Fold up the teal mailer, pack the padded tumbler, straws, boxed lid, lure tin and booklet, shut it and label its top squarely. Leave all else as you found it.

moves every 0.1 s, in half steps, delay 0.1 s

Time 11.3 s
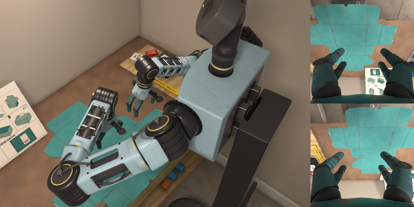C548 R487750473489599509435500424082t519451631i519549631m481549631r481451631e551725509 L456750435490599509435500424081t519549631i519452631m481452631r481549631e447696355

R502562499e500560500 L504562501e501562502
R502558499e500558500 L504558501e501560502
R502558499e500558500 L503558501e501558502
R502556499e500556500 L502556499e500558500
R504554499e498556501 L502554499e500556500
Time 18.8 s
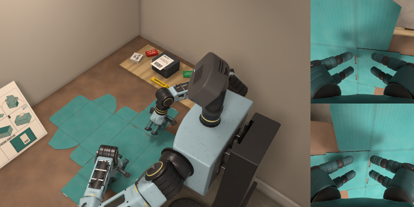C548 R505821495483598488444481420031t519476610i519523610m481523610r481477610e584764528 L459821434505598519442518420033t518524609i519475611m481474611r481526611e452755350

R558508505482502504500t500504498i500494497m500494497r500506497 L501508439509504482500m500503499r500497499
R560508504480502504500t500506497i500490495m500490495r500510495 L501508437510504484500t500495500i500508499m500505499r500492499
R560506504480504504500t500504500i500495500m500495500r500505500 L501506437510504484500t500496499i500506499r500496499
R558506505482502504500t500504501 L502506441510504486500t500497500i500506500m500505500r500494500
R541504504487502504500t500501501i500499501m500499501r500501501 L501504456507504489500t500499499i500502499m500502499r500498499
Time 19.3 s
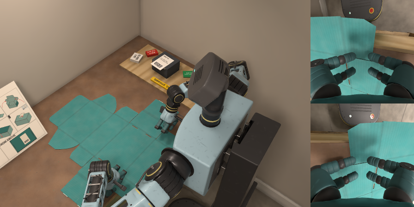C548 R517822496480595476443469424019t519482608i519517608m481516608r481484608e599753530 L460822422517595526443531424019t518517609i519482609m481479609r481520609e457746335

R524502503t500505497i500493496m500493496r500507496 Lt500497498i500504497m500505497r500495497
Rt500501501i500500501m500500501r500499501 Lt500499500i500501500m500503500r500498500
Lt500499500i500502499m500502499r500498499
Lt500501501i500499501m500501501r500500501
Ri500502501r500498501 Li500499501m500500501
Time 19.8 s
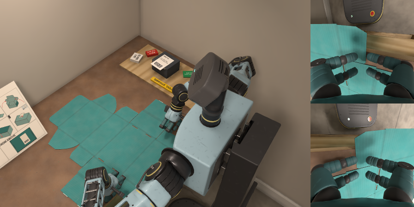C548 R520823496479594472443465426015t519484609i519515609m481515609r481484608e602749531 L460823419520594527443534425015t518516608i519484608m481483608r481516608e458744332

hold
Rm500501500
R503500497
hold
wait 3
R501520502 L504510501
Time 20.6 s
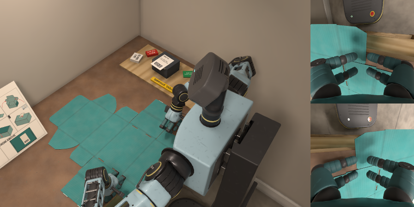C548 R520823496479594472443465426017t519483609i519517609m481517609r481483609e602749531 L460823419520594527443534425017t518516609i519483609m481483609r481517609e458744332

R501538504500498500500 L505522503
R499544503 L508530504
R498534501 L508532506500498500500
R496520495 L506528506
R495508491 L506522506
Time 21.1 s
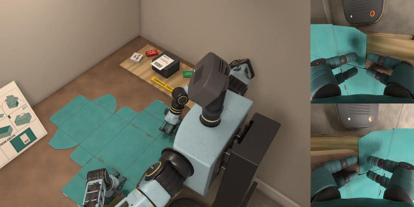C548 R520828496479594472443465425016t519484609i519517609m481517609r481484608e601752530 L461827419520594527443534425017t518516609i519483609m481483609r481517609e458746334

R494506487 L506514506
R494504487 L507506508
R494502489493500504500t500498501r500499502 L509504510r500501502
R495500491487500511500t500498502 L510502512501500497500r500502503
R498496494476500518500t500498502r500498502 L509498508510500491500
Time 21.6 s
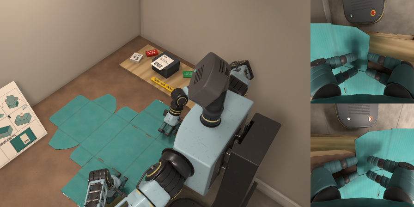C548 R519829495479593471444464425016t519484608i519517609m481517609r481484608e600754529 L462829421519594527443534425017t518517609i519483609m481483609r481515607e457748335

R498492494471500522500 L509496508518502484500r500502504
R498488494467500523500r500500502 L508492504529502478500t500499500r500502504
R498482494468502525500 L508488504534502475500
R498476494470502524500r500501502 L508482504536500474500r500501504
R498472492475502521500t500502500 L506478505534500475500t500498500r500500504
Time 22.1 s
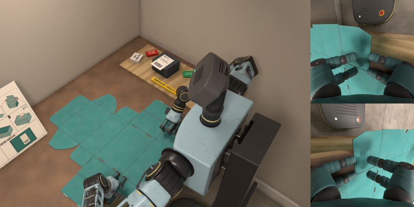C548 R518826494467583455450444434020t519480610i519517609m481517609r481480610e604749530 L462827421530587540447550431019t518518610i519483609m481483609r481519609e459746332

R493466490482500516500t500502499i500499500m500499500r500503499 L506472506529500478500t500498499i500501499r500500501
R489462487488500510500t500504497i500497498m500496498r500506496 L507466508522500483500t500496497i500503498m500503498r500495497
R485456480495500504500t500505497i500496498r500507495 L513460515513500489500i500504498m500504498r500493496
R480454471500500500500i500496498m500496498 L517456522505500496500t500495497i500504498m500505497r500493496
R474454464503500497500 L524452530498500501500m500503499r500496499
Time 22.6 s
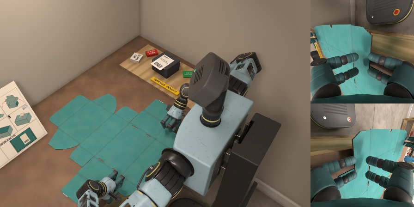C548 R517818493461576448454435439014t519483607i519513607m481513608r481483607e607743531 L463820422539576552454565439014t518517608i519486607m481486607r481517606e460742329

R469458455t500502500 L530452536495500504500
R463464449502500499500t500501501 L538454547i500501500r500498502e486504517
R458474442i500501500m500501500r500501501 L542460554i500500501r500500503e484512522
R455488439499500503500t500499502i500502501m500502501r500500502 L548474560502500499500t500500502m500499501e481524533
R452502435497502503500t500497503i500503501m500503501r500498503 L549488562503500497500i500499501r500503505
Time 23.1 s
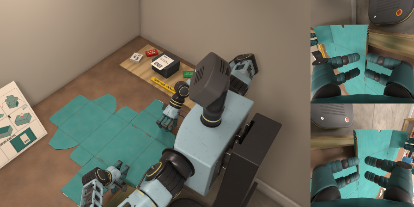C548 R511810485462578450453437438008t519489605i519513607m481513607r481488605e603748531 L469811430537578550453562438011t518515607i519488607m481488607r481511602e458743331

R452518435 L550504564t500501501i500497501m500497501
R455532437498502501500t500494504i500502501r500495504 L550518564m500497501
R460544446504500499500t500490505i500502501m500502501r500496503 L546534559498502501500t500502501i500496502m500496502r500510509
R464542453507500496500t500494503i500502501m500502501 L542540554495500504500i500497501
R475546460511500494500t500496502 L536548541492500507500i500498501r500504502
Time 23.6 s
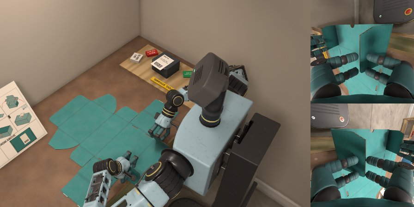C548 R503815475463578449453437438015t519484609i519515608m481515608r481485608e596760528 L477814441538578550453563438015t518516608i519484609m481484609r481515608e456750338

R481550466512500492500 L529554533488500510500r500502501
R486552477512500492500 L520556523488500510500
R491548486510500493500 L513552515488500510500
R496536493 L509540508
R499522496 L506524505
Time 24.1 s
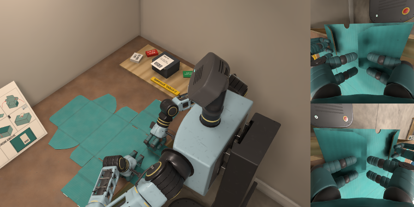C548 R499824469467583455450444434018t519482610i519517609m481516609r481484609e588769523 L481824447534583545450556434017t518517609i519483609m481483609r481517609e455759348

hold
Rt500499501
R499508496t500498502r500498501 Lt500502502r500503503
Rt500498503r500497502 Lt500503503r500503504
Lr500504505
Rt500497504r500496503 Lt500504504
R499502496 L504502501r500505505
R499476498500500500500r500496504 L504478499t500505504r500505505
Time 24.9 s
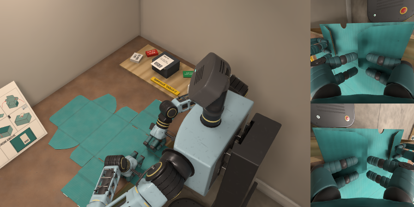C548 R499825470468584456449446433016t519484607i519517609m481516609r481485607e587770523 L481825447532584543449554433015t518515607i519483609m481483609r481515607e455760349

R503446501t500496504r500495504 L501448497500500500500t500505504r500505505
R509414510504500499500r500497503 L494416489498500501500
R514396523506500498500r500500499 L481396481495500504500t500500501r500501501
R505400549509500495500t499500500r500502498 L455398483492500507500t500498498
R487414578510500493500t500501499 L424414493490500507500t500497498r500498499
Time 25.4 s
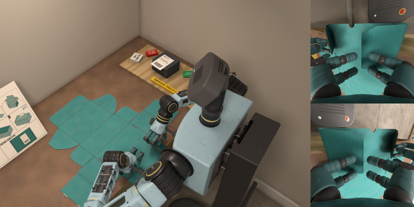C548 R500815471468585457449447432020t519480612i519517609m481516609r481481611e587767526 L480816446531585543449553432020t518520612i519483609m481483609r481520612e454756347

R464444604510500491500t500502498 L391442507490500507500t500498498r500497498
R446472622510500491500t500502498 L368470521490500507500r500497497
R437502631508500493500 L357500526490502507500e477492547
R436522634509500495500t500501499 L354522528490500507500e480500555
R437540631509500495500 L357540525492500507500e481506560
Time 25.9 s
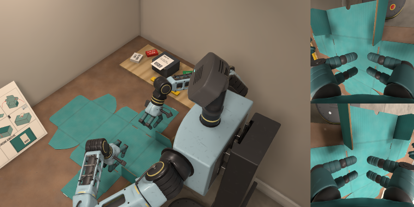C548 R492806492473589463446455429018t518482609i519517609m481516609r481483609e580761530 L457805447527589536446545429018t518517609i519483609m481483609r481517609e449751353

R441552630511500494500 L358550522492500509500
R443558629511500494500 L360558521492500509500
R443562629513500494500 L360560521490500509500
R443564629513502494500 L360562521490498509500
R446560622513502494500 L368560519491498511500
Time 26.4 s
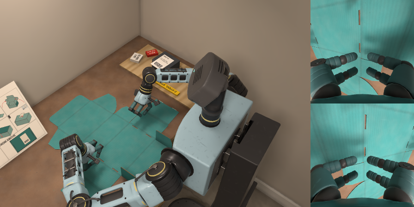C548 R481815515477592467445460427017t519483609i519517609m481516609r481483609e571763530 L432814451525592531445540427017t518517609i519483609m481483609r481516609e446753363

R461544590 L403544512
L446526507
R494510521 L479510500
hold
hold
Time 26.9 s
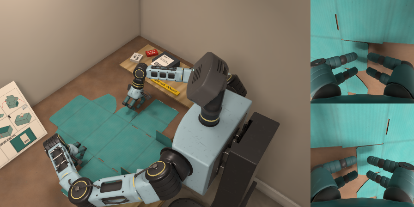C548 R474823532480594471443465425017t519483609i519517609m481516609r481483609e559763528 L414822454521594528444535425017t518517609i519483609m481483609r481516609e446754377

hold
R499522498 L501522502
R497540497 L503540503
R498544494 L506544505
R498534494 L506534505
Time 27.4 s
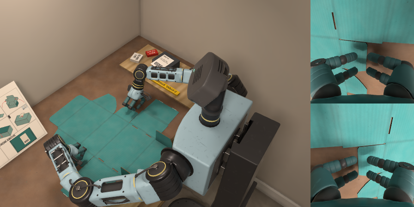C548 R474825532479594472443466425017t519483609i519517609m481516609r481483609e559763527 L414825454520594528443534425017t518517609i519483609m481483609r481516609e447755378

R498518492 L506518506
R494508489 L509506510
R491506486 L510504512
R491506486498500501500 L510504512501500497500r500501501
R494502489490500507500t500499502r500499502 L507500508510500493500
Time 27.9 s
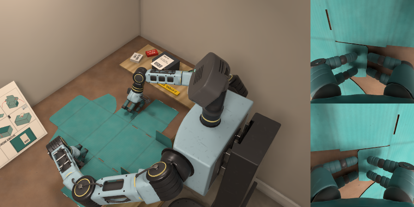C548 R473829531479594473443466425016t519484608i519517609m481516609r481484608e557764526 L415829456520594528443534425017t518516608i519483609m481483609r481516608e448757381

R498498492480500515500 L506496506519500486500t500501502
R498494492471500522500 L506492505529500478500
R498490494466500525500t500499502r500499502 L505488503534500475500
R498484494466500525500r500500502 L505482503536500474500r500500501
R498478494466500525500 L505478503534500475500
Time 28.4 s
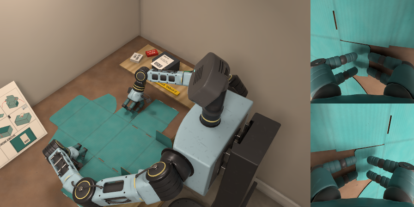C548 R472828530472588462447453430018t519482609i519517609m481517609r481482609e559766525 L416827457528588538447547429019t518518609i519483609m481483609r481518609e448758379

R498472492472500524500t500501501 L506470505529500478500t501498500
R494466489478500517500t500503500r500503500 L509464508522500484500r500498499
R493458483t500504499e504494505 L514458512t501496499r500497499e496492495
R486454477r500504499e500488506 L521454519505500496500r500496498e493486492
R479450467500500500500t500505498r500505498 L526450529500500500500t500495499
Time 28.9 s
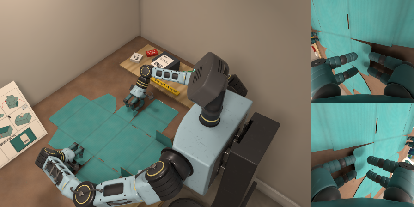C548 R472821530461576448454435440020t519481611i519517609m481517609r481481611e562766526 L416821457539576552454565439020t519519610i519483609m481483609r481519610e449759377

R472452457505498496500 L533452538497500503500
R465456448t500504499 L540456548497500503500t499496500r500497499
R460464441r500502501 L547464554
R455476437498500501500t500500502 L551476561501500497500t499501503
R453490431t500497504r500497504 L552490565r500503503
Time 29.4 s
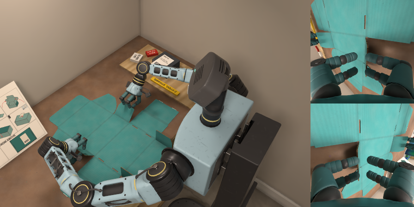C548 R466811523462578450453437438012t519488606i519517609m481517609r481488606e559764527 L421811464537578550453562438012t519512606i519483609m481483609r481512606e447756377

R450508430496500501500t500495505r500495505 L552508565t500505505r500505504
R453526431t500493505r500493506 L552526565t500507506r500506505
R457542436499500498500t500491506r500491506 L548542558498500501500t500509506r500508506
R459548444503500497500r500492505 L543548556497498503500t500508504r500505503
R469546455509500495500t500499500r500495503 L536546541492498509500r500501500
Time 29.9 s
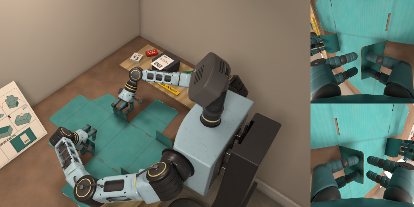C548 R458813512462577449453437439016t519484610i519517609m481517609r481485609e554766523 L430813475538577550453563438017t519516610i519483609m481483609r481516609e449758383

R477552461515500493500 L531552532489500512500
R485554473514500491500t500501498 L521554521489500512500t500501500r500499499
R490552482512500492500t500501499r500498500 L513552515488500510500e512502538
R495540491508500493500r500499500 L507540508t500499500e507500527
R498524494 L506524505t500499500
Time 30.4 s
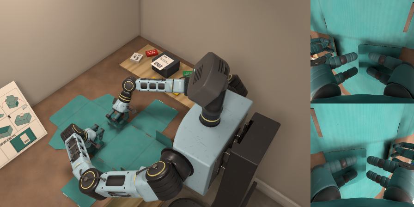C548 R453823505466582454450443434017t519483609i519517609m481517609r481481611e547768518 L435823481534583545450556434020t519519611i519483609m481483609r481517610e452760391

R501514496r500498501 Lt500499500
Lt500501501
Rt500499501
hold
Rt500498502r500497504 Lt500502503r500502502
Lt500503503
R499504496t500497503r500496505 L503502501
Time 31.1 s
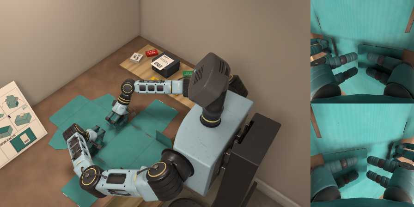C548 R453825505468584457449446433015t519485608i519517609m481517609r481484607e546768517 L435825482532584543449554433016t519516608i519483609m481483609r481516608e452760392

R501480496 L503480501
R502452499t500496503 L501452497t500503504r500503503
R508424506502500499500r500496504 L495422491498500501500r500502502
R517402515504500499500t500500499e518466536 L491402478497500503500r500500499
R539400523507500496500t500502499r500499501 L488400456494500506500r500499499
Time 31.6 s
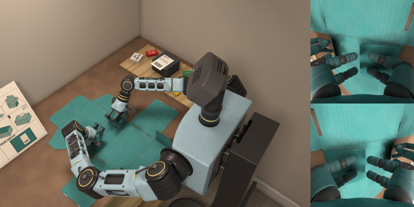C548 R453819505468584457449446433019t519481610i519517609m481517609r481481612e547767519 L434818482532585543449553433019t519519611i519483609m481483609r481518610e450758390

R561408533508500493500t500499499i500503500m500503500r500497499 L487408433492500507500t500503499i500497500m500497500r500502499
R590434539508500493500r500499497 L488434403492500507500t500502498
R612458542508500491500t500495499i500505500m500505500r500498497 L492458381491500505500t500503498i500495500m500495500r500505500
R629484543508498491500t500497500 L491484365491500505500
R635500547508498491500t500496500i500505500m500505500r500497499 L489500359491500505500t500503499i500495500m500495500r500505500
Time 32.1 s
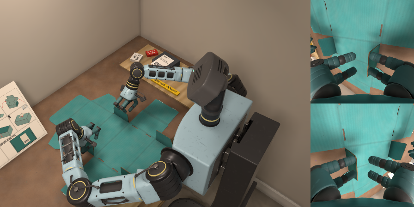C548 R467805512470588462447452430025t519479609i519520609m481520609r481478610e558762528 L432804466527588539447548430026t519521610i519480609m481479610r481521609e445752376

R633516554506498492500 L482516359491502505500r500503500e510480392
R628530560506498492500t500496501i500504501m500504501r500497501 L477530361490502503500t500503501i500496501m500497501r500503501e515478401
R621540564506498492500 L472542364489502504500
R618548567508500493500t500497502i500503502m500503502r500497502 L468550365489500504500t500503502i500497502m500497502r500503502
R616552568508500493500 L465552369489500506500m500498501
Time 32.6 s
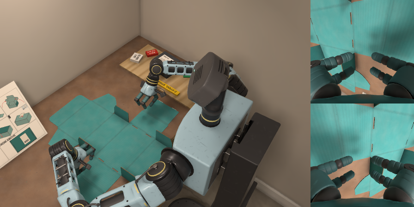C548 R491809523475591467445458428035t519474610i519525610m481525610r481475610e580757533 L428809440524591534445542427034t519525610i519475610m481475610r481525610e447748354

R617554570508500493500t500498502i500503502m500503502r500497502 L463554369491500505500t500503502i500498502m500497502r500503502
R616554568508500493500i500502502m500502502 L463554371492500507500
R609552566508500493500 L465552377492500507500i500499501
R580538548 L475538409
R547522529
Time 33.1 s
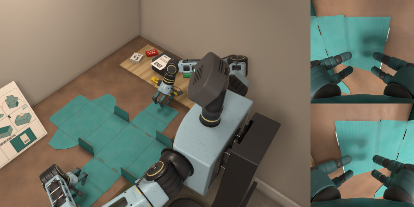C548 R513819537478593471444464426040t519472612i519528612m481528612r481472612e596750533 L420819415521593529444536425040t519528612i519472612m481472612r481528612e452746341

R521508512 L495508478
R508502504501500497500
hold
hold
R503520495 L502520499
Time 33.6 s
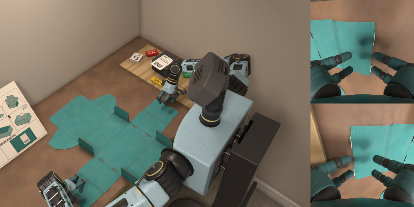C548 R517821539479594472443466425040t519472612i519528612m481528612r481472612e599748533 L419821411520594528444534425040t519528613i519472612m481472613r481528612e453745339

R505540494 L504538499500502500500
R502544493 L504544501
R500534494 L505534503
R497518490 L508518506
R496510489 L509508510
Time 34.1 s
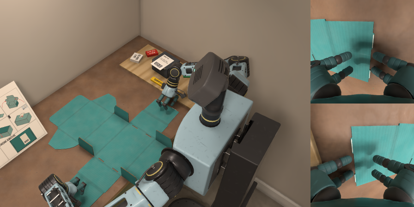C548 R517827539479594473443466425039t519473612i519528612m481528612r481473612e598750532 L419826411520594527443534425039t519527612i519472612m481472613r481527612e453747340

R493508485 L512508513
R491506484496500501500t500498502r500498502 L511506513501500497500
R492502488488500508500 L509502510510500493500r500502501
R495498491480500515500t500497503r500497503 L506498506520500485500t500502502r500502502
R498492494471500522500 L505492503529500478500
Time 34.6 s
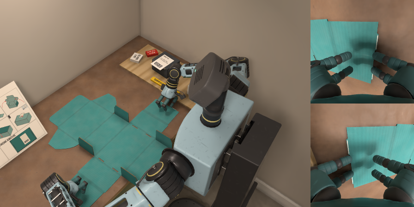C548 R516827537478593471443464426039t518473611i519528612m481528612r481473611e597751532 L421827413521593529443536426039t519527611i519472612m481472613r481527611e453748341

R499488496466500525500 L503486501534500475500t500502502r500502502
R499482498465500528500t500498502r500498502 L503480501536500474500t500502502
R499476498467500527500 L503474501534500475500
R499468496473500521500 L506466505527500481500
R498462492483500514500 L506460506
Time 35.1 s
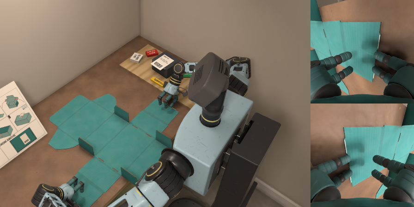C548 R516823537465581453451442436043t519469614i519528612m481528612r481470614e599751531 L421823413535581546451558435042t519530614i519472612m481472613r481530614e454749340

R493454485497500503500t500502499i500497499m500497499r500503499 L514454512504500499500t500498499i500503499m500502499r500497499
R486450477509500495500t500505498i500494498m500494498r500507497 L519450519492500507500t500496498i500506498m500505498r500493498e496472489
R479446467519500486500 L527446531481500514500e493468492
R470446457525498479500 L534446542474500519500t500496499i500503499r500494498e489468499
R462448445530498476500i500499500m500499500r500505499 L542448552469500522500t500498500i500499500m500501500r500496499
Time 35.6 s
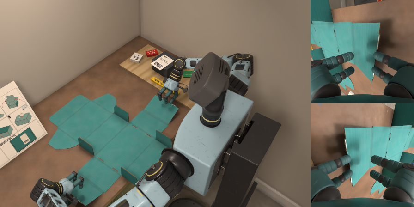C548 R515814535466583456450444434036t519471613i519523611m481523611r481471613e601747532 L422814414533583544450555434036t519529613i519477611m481476611r481529613e454745337

R455454437534500475500t500501500i500501500m500501500r500503500 L548454560466500525500m500499501r500498500
R448464428536500474500t500502499i500502501m500502501r500503499 L556464570464500526500t500498499i500497501m500498501r500497499
R442476424532500475500i500503501m500503501r500502500 L560476575466500525500m500497501r500498500
R442488422526500481500t500501500i500503501m500503501e415548504 L560490577475500521500t500499500i500498501r500499500
R442500424517500488500t500499502r500499502 L557502574484500516500i500498501
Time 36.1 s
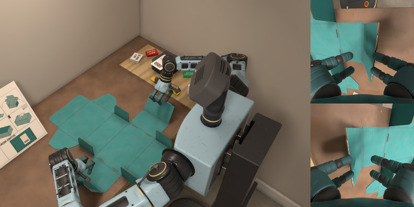C548 R506804524485597479442474423034t519474610i519525612m481525612r481475610e590750534 L431804426515597520441525423035t519526610i519474611m481474612r481525610e450743344

R447514431 L553514567t500502502r500502502
R453522437i500501500m500501500 L546522559
R467526456500500500500 L532524542m500499500
Ri500501500m500501500 Li500499500
R493520490r500494504 L509518510
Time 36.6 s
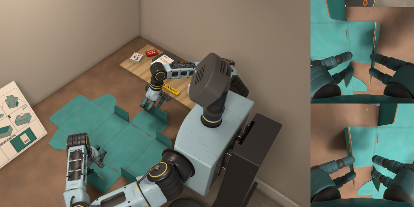C548 R498804514488598484441480422031t520479608i519527612m481527612r481479608e580755534 L438804436511598516440519422032t519522608i519473612m481473612r481522608e447746352

hold
hold
hold
R521512527495500504500 L481510473503498497500
R540508552491500505500r500493504 L460506448506498494500
R557502574488502508500 L445502425512500490500
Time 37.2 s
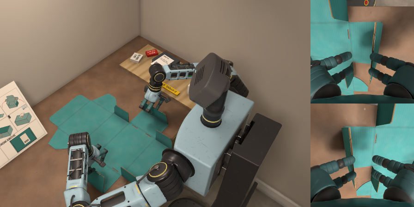C548 R499804514488598484441480422031t520480608i519527612m481527612r481480608e582755534 L438804435512598516441520422033t519521608i519472612m481473612r481521608e447745351

R562498577483502512500 L441496420517500486500
R554482558481502514500t499493504 L456480441517500488500r500506504
R546464527479500513500t499495503 L477460474514500491500
R540460473477502507500r500498501 L514458525504500499500t500502501i500499500m500499500
R538472421475502500500t500502498i500498498m500498498r500502498 L547474569494500506500t500504503i500496503m500496503r500504503
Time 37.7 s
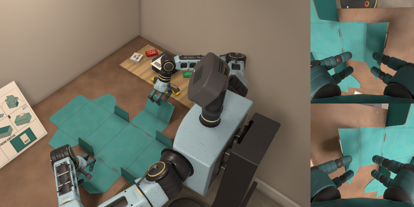C548 R508802525482595475442469425038t519473612i519527612m481527612r481473612e594747535 L429801425518595524442530424039t519527612i519472612m481473612r481527612e451742341

R535492384473502494500t500503498i500495498m500495498r500505498 L571494603487500511500r500504503e466524591
R533506368472502492500t500502498i500498498m500498498r500502498 L578506620483500514500
R531510360472502490500i500501500m500501500r500499500 L582510627483500514500i500499501
R532510358472504490500t500503498i500496497m500496497r500504497 L582510627483500514500t500506504i500494504m500494504r500506504
R534510355472502490500t500503499i500497499m500497499r500502499 L584510626484500516500m500494504r500506504
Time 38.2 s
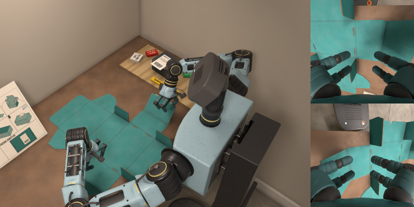C548 R514799506483590460440458432033t519475610i519525610m481525610r481475610e600743534 L440799442513598517441521422046t519531615i519469615m481469615r481531615e445746357

R536510354472502490500t500504499i500496499m500496499r500503499 L584512626482500516500t500504503i500496503m500496503r500504503
R536510354470502493500t500501499i500498499m500498499r500502499 L584516625484500516500
R534512357470504493500t500504498i500494497m500494497r500507497 L581528621483500514500i500499501m500499501r500501501
R533520366472504492500t500505500i500496500m500496500r500505500 L568556600487500512500
R530532377477502493500t500504501 L551588576490500509500e543524602
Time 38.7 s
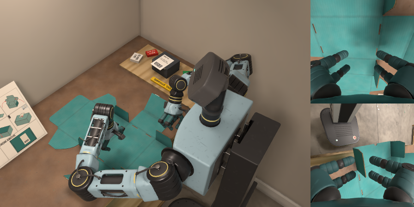C548 R521801479487582444436451441025t519479608i519520608m481520608r481479608e600748532 L456802467504600504440506420056t519536619i519464619m481464618r481536618e446750388

R527550405484502495500t500501500i500498500m500498500r500502500 L531612545
R522566436489500497500t500504497i500492496m500492496r500508496 L515622520499500504500
R512572467t500501500i500498500m500498500r500502500 L506610505
R503568489497500499500t500503499i500496498m500496498r500504498 L501588497
R499548496t500499502i500504503m500504503r500496503 L499556496
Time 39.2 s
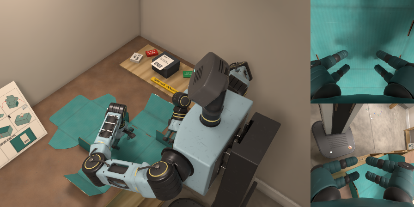C548 R525811461490576435434446448012t519485607i519513606m481513606r481487606e600757529 L462821477500600499440499420057t519536619i519463619m481463619r481537619e453756402

hold
L498516494
Rt500499501
R498502501 Lt500501501
hold
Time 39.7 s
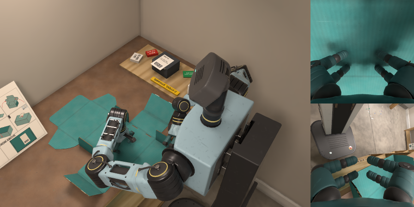C548 R525817461490576435433447448017t519484609i519517609m481517609r481483609e599759527 L462826477499600500440500420056t519536618i519464618m481464619r481537619e455758402

R498500501
R495498504
R490496509 Li500499501m500499501
R485486511
R481472514
R480460515
